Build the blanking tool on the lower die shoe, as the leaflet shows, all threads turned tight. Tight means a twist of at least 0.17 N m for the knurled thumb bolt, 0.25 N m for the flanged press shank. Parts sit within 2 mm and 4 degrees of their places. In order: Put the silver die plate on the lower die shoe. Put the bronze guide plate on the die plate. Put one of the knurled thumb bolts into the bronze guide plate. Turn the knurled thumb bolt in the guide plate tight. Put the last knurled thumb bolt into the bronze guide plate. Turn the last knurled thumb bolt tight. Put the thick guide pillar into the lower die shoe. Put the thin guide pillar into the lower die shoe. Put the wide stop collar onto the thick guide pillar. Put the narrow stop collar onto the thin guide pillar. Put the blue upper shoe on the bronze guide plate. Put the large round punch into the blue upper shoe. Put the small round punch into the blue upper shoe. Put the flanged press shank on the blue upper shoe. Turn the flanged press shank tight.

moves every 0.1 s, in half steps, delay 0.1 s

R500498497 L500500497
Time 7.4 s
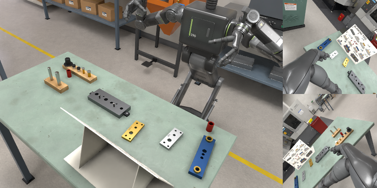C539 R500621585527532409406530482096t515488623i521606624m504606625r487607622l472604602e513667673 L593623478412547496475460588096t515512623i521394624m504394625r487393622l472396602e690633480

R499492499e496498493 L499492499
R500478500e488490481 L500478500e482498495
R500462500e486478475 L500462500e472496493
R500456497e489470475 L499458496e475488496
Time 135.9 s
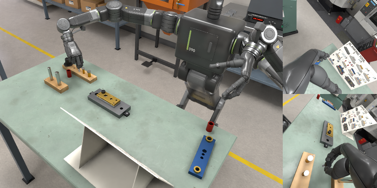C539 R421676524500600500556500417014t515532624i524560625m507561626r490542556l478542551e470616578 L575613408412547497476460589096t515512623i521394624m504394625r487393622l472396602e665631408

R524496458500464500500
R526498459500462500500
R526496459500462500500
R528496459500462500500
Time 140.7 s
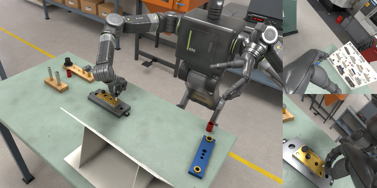C539 R478682470500600500549500587014t515531624i524559625m506561625r490543556l478542551e474614518 L575613408412547497476460588096t515512623i521394624m504394625r487393622l472396602e665631408

R502510502
R502510502
R502510502
R502510502
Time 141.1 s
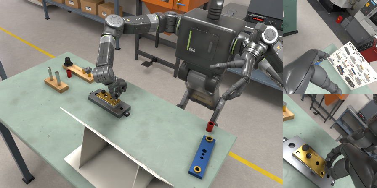C539 R478685470500600500549500587014t515531624i524559625m506561625r490543556l478542551e474615518 L575613408412547497476460588096t515512623i521394624m504394625r487393622l472396602e665631408

R500508502t502517495
R500508502
R500510502
R502510502
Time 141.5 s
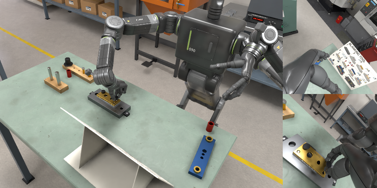C539 R478687470500600500549500587014t515531624i524559625m506561625r490543556l478542551e474616518 L575613408412547497476460588096t515512623i521394624m504394625r487393622l472396602e665631408

R502506502
R500498502
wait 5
R500498502500502500500
R502498502500514500500t502518494i497491497m500489495
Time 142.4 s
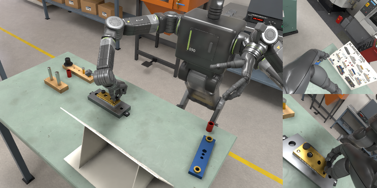C539 R478688470500600500549500587014t515532624i524559625m506561625r490543556l478542551e474617518 L575613408412547497476460588096t515512623i521394624m504394625r487393622l472396602e665631408

R502496502500532500500t502519493
R502496502500564500500
R502496502498592500500e479506547
R502496500498608500500
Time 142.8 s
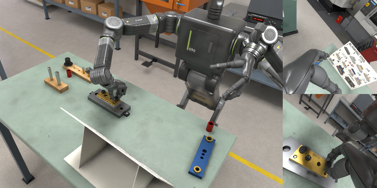C539 R479688470500600500569500572014t516532624i523560625m507561625r490543556l478542551e473618521 L575613408412547497476460588096t515512623i521394624m504394625r487393622l472396602e665631408

R502496500500612500500e476502581
R502496500500612500500
R500496500498612500500e483492603
R500498500498610500500
